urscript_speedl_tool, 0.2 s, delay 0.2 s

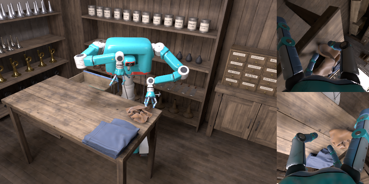R -121 748 1436, 0 100 1, 71 0 -71, 40, tips 0 -27 123, 96 0 109, 0 27 123, -97 0 108. L 132 951 1398, 1 78 -63, 92 -26 -30, 39, tips 0 26 123, 96 0 109, 0 -26 123, -96 0 109. Base. Camera 1774, 2 50 86, 100 -3 0

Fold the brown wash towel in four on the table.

speedl(in_tool([0.000, 0.000, 0.000, 0.00, 0.00, 0.00]), a=5) # right
rq_move(174) # right
set_thumb([0.000, 0.000, 0.000]) # right
set_index([0.000, 0.000, 0.000]) # right
set_middle([0.000, 0.000, 0.000]) # right
set_ring([0.000, 0.000, 0.000]) # right
speedl(in_tool([0.000, 0.000, 0.000, 0.00, 0.00, 0.00]), a=5) # left
rq_move(206) # left
set_thumb([0.000, -0.010, 0.000]) # left
set_index([0.000, 0.000, 0.000]) # left
set_middle([0.000, 0.019, 0.000]) # left
set_ring([0.000, 0.000, 0.000]) # left
set_base([0.000, 0.000, 0.00])
